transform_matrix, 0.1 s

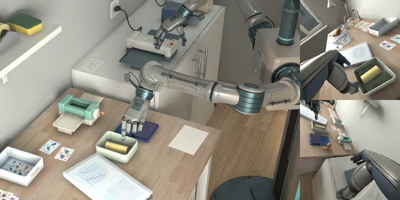R 480 -138 219, 0 0 -100, 98 18 0, 93, tips 15 -10 122, 21 103 119, 4 105 123, -13 105 119, -28 101 98. L 686 284 117, 12 -7 -99, -50 -86 0, 35, tips 14 -11 122, 15 -85 123, 6 -36 87, -8 -31 78, -18 -32 70. Camera 776 1657 1233, -10 -81 -58, -99 11 2
right matrix: -0.178 0.984 0.000 0.480 0.984 0.178 0.000 -0.138 0.000 0.000 -1.000 0.219; gripper: 0.093; thumb: 0.015 -0.010 0.122; index: 0.021 0.103 0.119; middle: 0.004 0.105 0.123; ring: -0.013 0.105 0.119; little: -0.028 0.101 0.098
left matrix: 0.857 -0.502 0.117 0.686 -0.497 -0.865 -0.067 0.284 0.135 -0.001 -0.991 0.117; gripper: 0.035; thumb: 0.014 -0.011 0.122; index: 0.015 -0.085 0.123; middle: 0.006 -0.036 0.087; ring: -0.008 -0.031 0.078; little: -0.018 -0.032 0.070

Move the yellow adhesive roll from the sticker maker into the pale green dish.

left matrix: 0.858 -0.502 0.114 0.676 -0.497 -0.865 -0.067 0.290 0.132 0.001 -0.991 0.145; gripper: 0.036; thumb: 0.014 -0.010 0.122; ring: -0.008 -0.031 0.077; little: -0.018 -0.033 0.071
